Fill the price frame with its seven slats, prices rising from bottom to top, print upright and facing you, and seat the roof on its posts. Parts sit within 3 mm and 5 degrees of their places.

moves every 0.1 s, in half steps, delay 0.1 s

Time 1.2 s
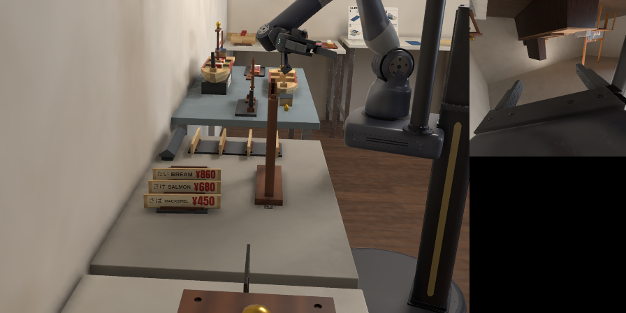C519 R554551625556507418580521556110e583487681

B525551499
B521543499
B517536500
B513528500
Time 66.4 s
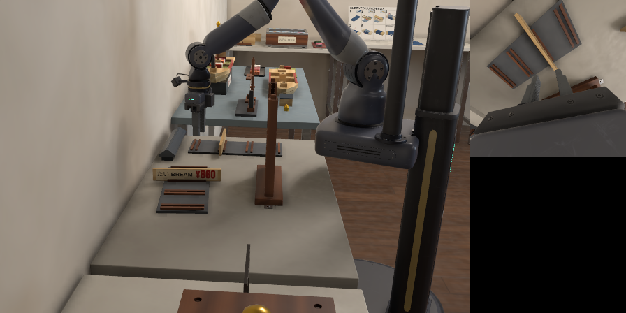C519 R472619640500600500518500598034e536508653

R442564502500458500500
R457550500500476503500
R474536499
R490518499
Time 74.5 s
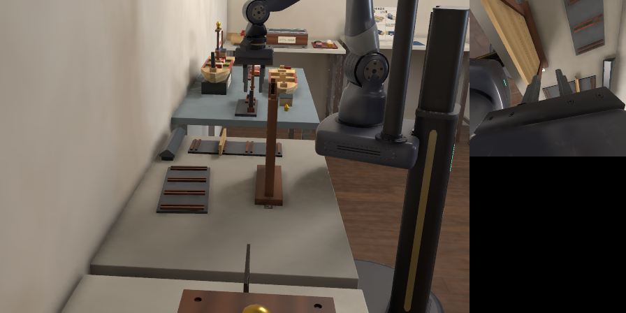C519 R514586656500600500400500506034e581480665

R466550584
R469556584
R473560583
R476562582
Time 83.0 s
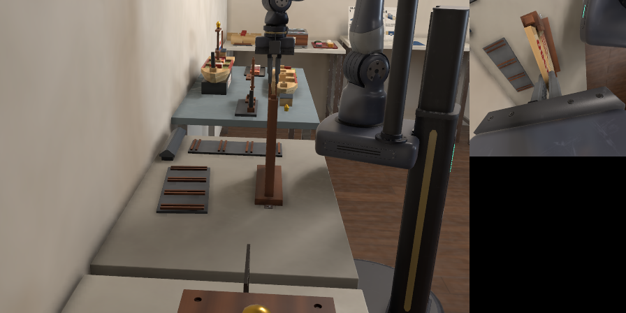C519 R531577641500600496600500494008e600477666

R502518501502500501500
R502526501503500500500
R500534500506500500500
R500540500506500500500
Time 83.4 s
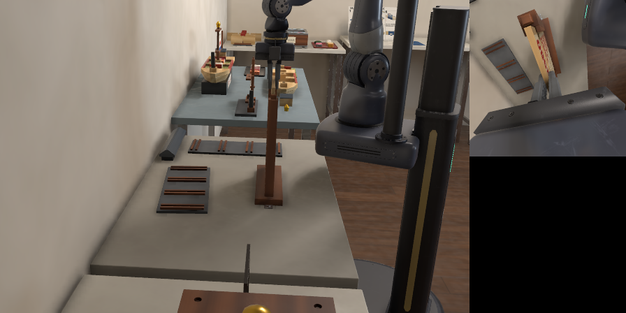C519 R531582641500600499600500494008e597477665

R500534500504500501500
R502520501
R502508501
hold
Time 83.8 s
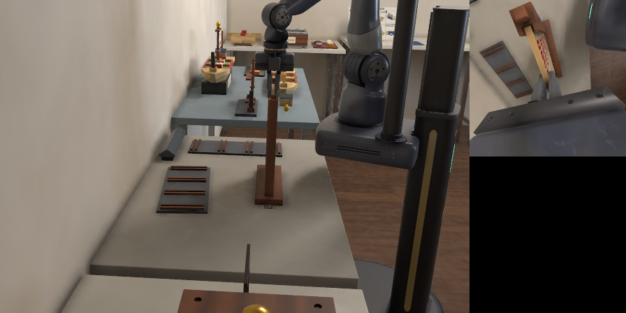C519 R531587641500600501600500494008e593477664

hold
R502500501500500500512
hold
hold
hold
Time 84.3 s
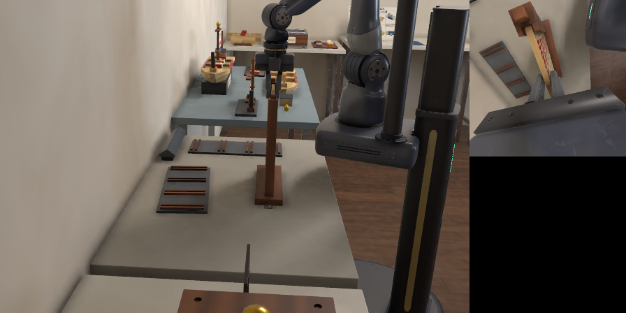C519 R531587641500600501600500494020e593477664

R499484502500500500514
R499458502
R491438511
R476432527
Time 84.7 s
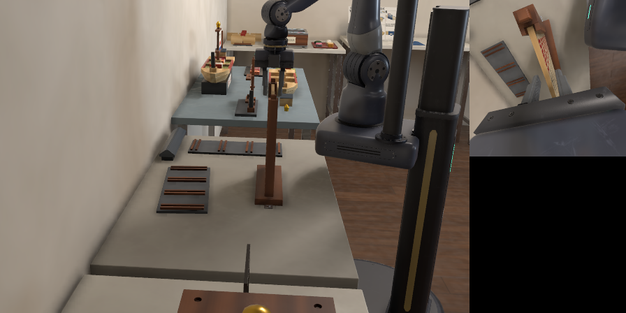C519 R530579641500600501600500494034e598477665

R456446547499500502500
R437470562
R429494571499500502500
R428512573499500504500
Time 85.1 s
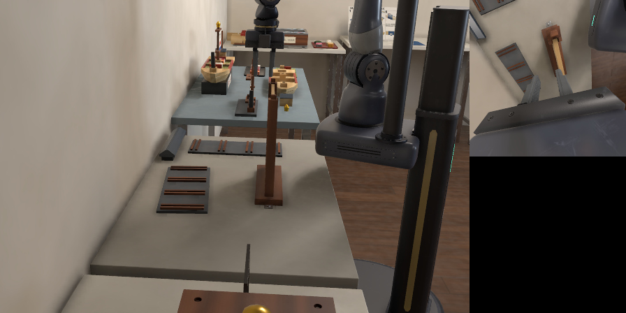C519 R518572654499600499600501494034e593477666

R431526572500500506500
R434538572500500506500
R436548569500500506500
R438554568502500507500
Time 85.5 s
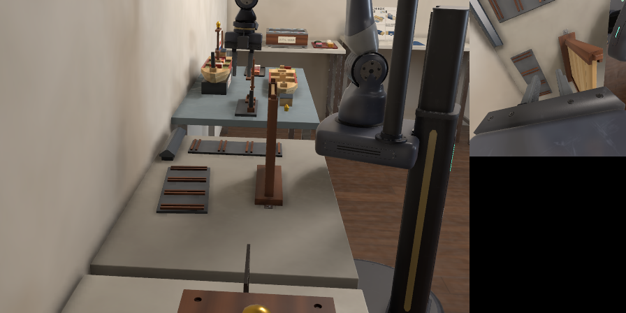C519 R505578667496600499600504494034e579480668

R439560566501500508500
R442560563501500508500
R442560563502500507500
R442562563500500506500
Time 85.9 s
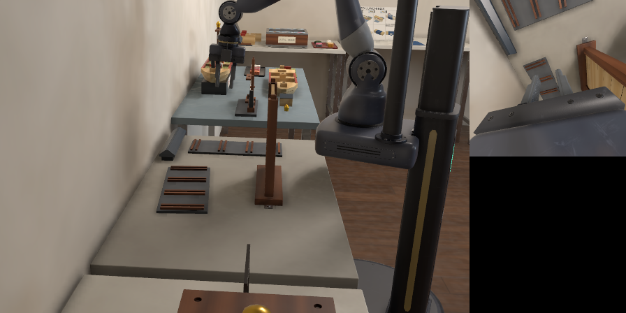C519 R490592683491600499599509494034e563486674

R443562562500500506529
R443562562502500507500
R443560562502500507500
R443562562502500507500
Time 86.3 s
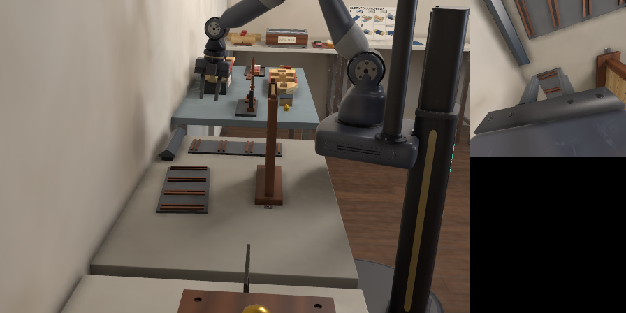C519 R478604695488599499599512494048e549496681

R443562562502500507500
R446560562502500507500
R446560562502500507500
R446560562503500505500
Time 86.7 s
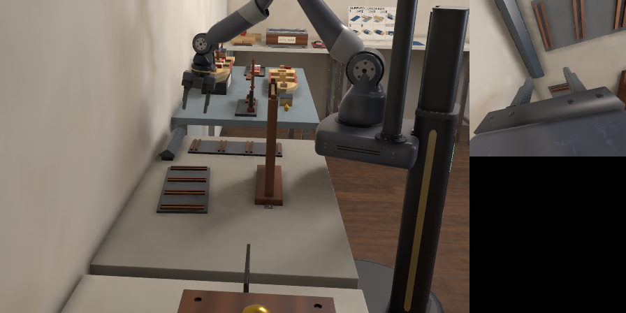C519 R466618709484599500599516494063e537510690

R447556557
R450554554502500504500
R462548544
R474536530
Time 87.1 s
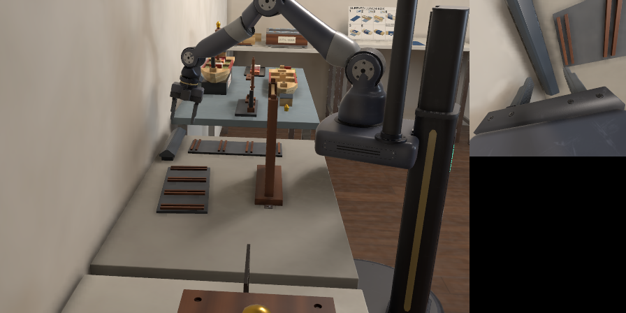C519 R454631721482598501598518494063e528526697

R485522517
R495508506
R500500500502500501500
hold
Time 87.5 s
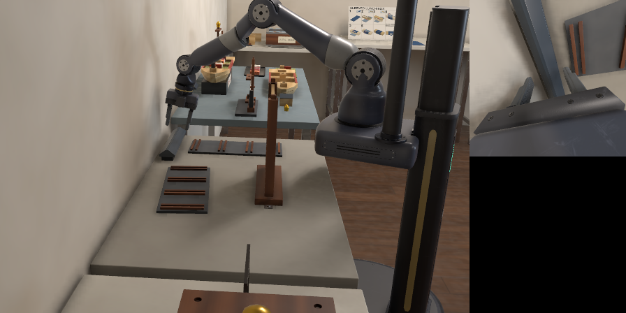C519 R451635724481598501598519494063e527530698

hold
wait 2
R503496500
hold
hold
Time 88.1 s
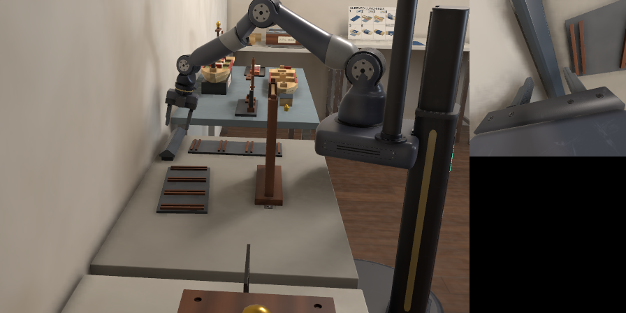C519 R451635724481598502598519494063e527529698

hold
R497524500
R492552501
R486570501
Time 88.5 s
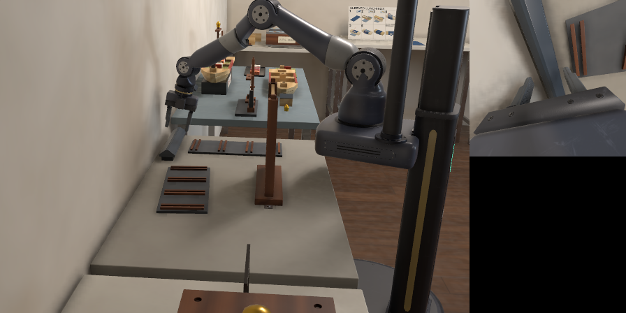C519 R450641724481598501598519494063e525534698

R486566501
R493548499
R497526500
hold
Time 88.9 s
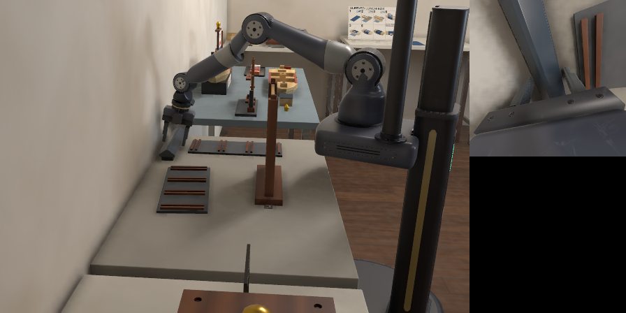C519 R448652724481598501598519494063e522544699

R502500501
R502498501500500500460
R502498501500500500460
R503498500500500500460
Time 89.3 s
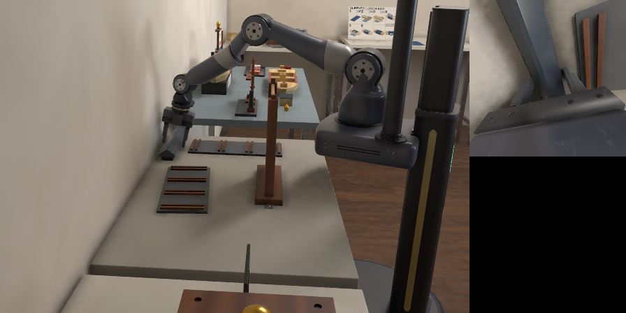C519 R447652725481598502598519494063e522544699

hold
R500498500
R500498500
R503498500499500502460
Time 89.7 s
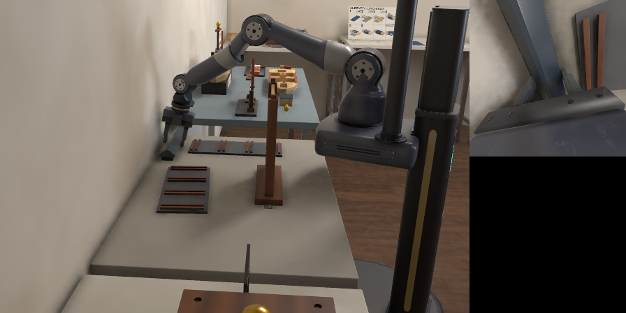C519 R447652725481598502598519494054e522544699

R503498500499500502490
R503498500500500500490
R500498500500500500490
hold
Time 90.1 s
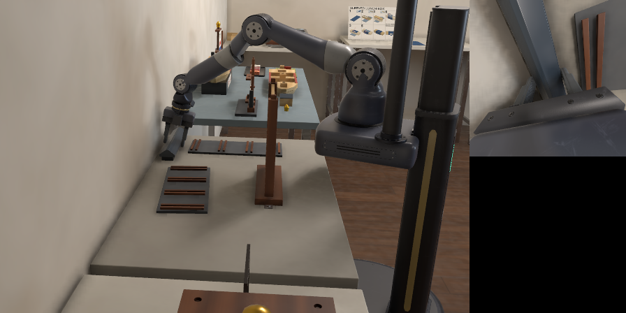C519 R447652725481598501598519494054e522544699

hold
R503498500
hold
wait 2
R509472492
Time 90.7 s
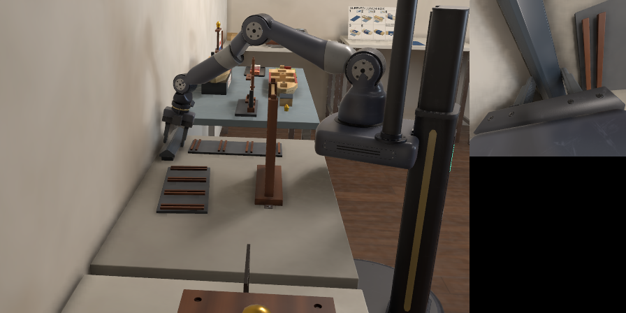C519 R447652725481598501598519494054e522544699

R520446483
R535428467
R551426451
R559424442501500498500
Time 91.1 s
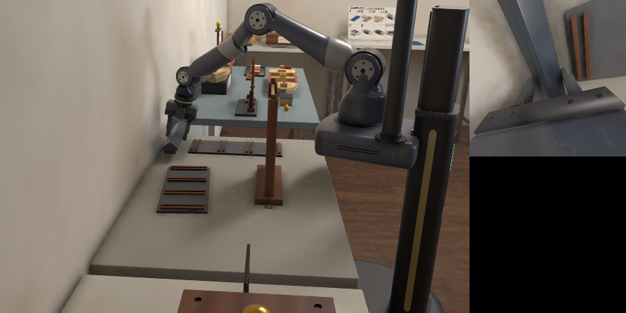C519 R453641719480598501598520495054e527527695

R560426441
R557428441
R556426443501500498500
R556426443
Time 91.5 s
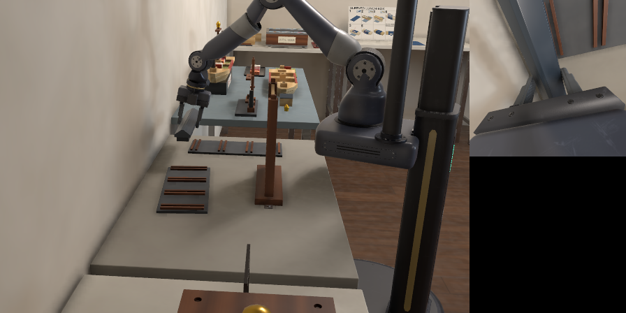C519 R465625706481598502598519495054e537508686

R556424443
R556424443500502497500
R556424440
R554424441501500498500
